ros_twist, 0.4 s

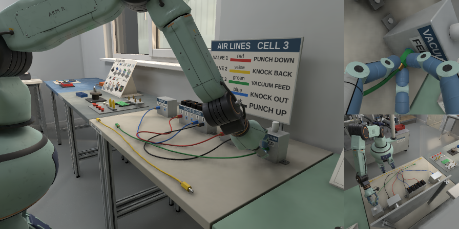R 606 -323 48, 78 1 -63, 30 -88 36, 9, tips 0 -10 146, 13 8 147, -10 7 147. Base. Camera -3 -705 349, 55 79 -28, 82 -57 0

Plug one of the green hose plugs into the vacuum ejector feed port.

twist: {linear: {x: -0.026, y: 0.002, z: -0.001}, angular: {x: 0.00, y: 0.00, z: 0.00}}
gripper: {position: 0.004}
thumb: {thumb_x: 0.000, thumb_y: 0.004, thumb_z: -0.002}
index: {index_x: 0.000, index_y: 0.000, index_z: 0.000}
middle: {middle_x: 0.000, middle_y: 0.000, middle_z: 0.000}
cmd_vel: {linear: {x: 0.001, y: 0.000}, angular: {z: 0.002}}
